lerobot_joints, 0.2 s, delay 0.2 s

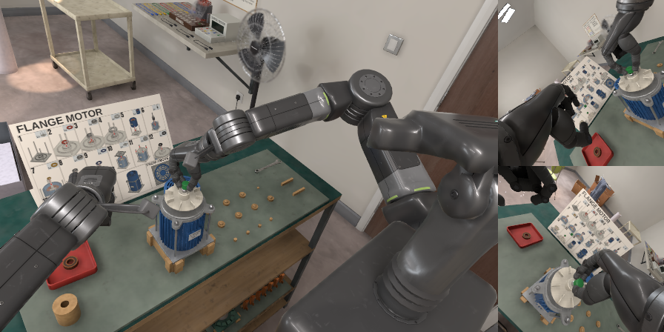R joints 118 21 -109 104 77 -62 74, 483 1 1113, 0 0 -100, 97 26 0, 12, tips 15 30 124, 24 55 125, 6 60 125, -10 42 58, -22 40 53. L joints 119 65 -111 122 68 -39 42, 480 182 1146, 30 -17 -94, -81 47 -34, 21, tips 17 -22 107, 17 -72 107, 6 -44 74, -10 -40 66, -21 -39 59. Torso joints 349. Base. Camera -4 337 1664, 52 -59 -62, -64 -75 17
{"right_j1.pos": 117.9, "right_j2.pos": 21.1, "right_j3.pos": -108.5, "right_j4.pos": 103.6, "right_j5.pos": 77.1, "right_j6.pos": -62.4, "right_j7.pos": 73.6, "right_grip.pos": 13, "right_thumb_x.pos": 14.8, "right_thumb_y.pos": 30.3, "right_thumb_z.pos": 124.3, "right_index_x.pos": 24.0, "right_index_y.pos": 55.3, "right_index_z.pos": 125.1, "right_middle_x.pos": 5.9, "right_middle_y.pos": 59.8, "right_middle_z.pos": 125.5, "right_ring_x.pos": -9.6, "right_ring_y.pos": 42.0, "right_ring_z.pos": 58.3, "right_little_x.pos": -21.5, "right_little_y.pos": 40.4, "right_little_z.pos": 53.1, "left_j1.pos": 118.8, "left_j2.pos": 64.9, "left_j3.pos": -110.5, "left_j4.pos": 122.2, "left_j5.pos": 68.4, "left_j6.pos": -39.2, "left_j7.pos": 42.1, "left_grip.pos": 22, "left_thumb_x.pos": 16.8, "left_thumb_y.pos": -21.5, "left_thumb_z.pos": 106.8, "left_index_x.pos": 16.9, "left_index_y.pos": -72.0, "left_index_z.pos": 107.3, "left_middle_x.pos": 6.1, "left_middle_y.pos": -43.6, "left_middle_z.pos": 74.1, "left_ring_x.pos": -9.7, "left_ring_y.pos": -40.2, "left_ring_z.pos": 65.8, "left_little_x.pos": -21.5, "left_little_y.pos": -38.8, "left_little_z.pos": 59.4, "t1.pos": 349.4, "forward.pos": 0.0, "left.pos": 0.0, "turn_left.pos": 0.0}

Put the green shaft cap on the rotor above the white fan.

{"right_j1.pos": 116.8, "right_j2.pos": 20.8, "right_j3.pos": -109.0, "right_j4.pos": 103.8, "right_j5.pos": 75.6, "right_j6.pos": -62.0, "right_j7.pos": 74.7, "right_grip.pos": 0, "right_thumb_x.pos": 14.8, "right_thumb_y.pos": 45.8, "right_thumb_z.pos": 119.3, "right_index_x.pos": 22.0, "right_index_y.pos": 49.3, "right_index_z.pos": 123.1, "right_middle_x.pos": 5.9, "right_middle_y.pos": 50.3, "right_middle_z.pos": 120.4, "right_ring_x.pos": -10.6, "right_ring_y.pos": 43.0, "right_ring_z.pos": 56.7, "right_little_x.pos": -21.5, "right_little_y.pos": 41.4, "right_little_z.pos": 52.1, "left_j1.pos": 118.9, "left_j2.pos": 64.9, "left_j3.pos": -110.5, "left_j4.pos": 122.2, "left_j5.pos": 68.4, "left_j6.pos": -39.2, "left_j7.pos": 42.2, "left_grip.pos": 22, "left_thumb_x.pos": 16.8, "left_thumb_y.pos": -21.6, "left_thumb_z.pos": 106.8, "left_index_x.pos": 16.8, "left_index_y.pos": -72.1, "left_index_z.pos": 107.3, "left_middle_x.pos": 6.1, "left_middle_y.pos": -43.6, "left_middle_z.pos": 74.2, "left_ring_x.pos": -9.8, "left_ring_y.pos": -40.2, "left_ring_z.pos": 65.6, "left_little_x.pos": -21.3, "left_little_y.pos": -38.7, "left_little_z.pos": 59.5, "t1.pos": 349.4, "forward.pos": 0.0, "left.pos": 0.0, "turn_left.pos": 0.0}
